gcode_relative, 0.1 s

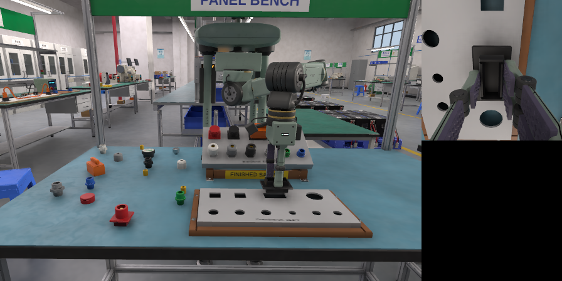R 807 44 77, 0 0 -100, -100 0 0, 26. Base. Camera 1428 -127 336, -97 1 -26, 0 100 1

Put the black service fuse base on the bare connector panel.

G91 G1 X-0.2 Y0.2 Z-4.9 A0.0 B0.0 C0.0 S0.0
